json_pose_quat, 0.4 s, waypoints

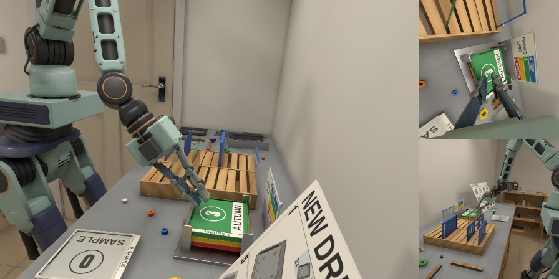R 553 -251 894, 65 1 -76, 76 2 65, 14. Base. Camera 628 -742 1178, -11 95 -29, 99 14 7
{"arm": {"position": [0.553, -0.251, 0.894], "rotation": [0.245, 0.655, 0.672, 0.246], "gripper": 0.014}, "base": [0.000, 0.000, 0.000]}

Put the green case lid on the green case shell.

{"arm": {"position": [0.568, -0.251, 0.897], "rotation": [0.244, 0.655, 0.672, 0.245]}}
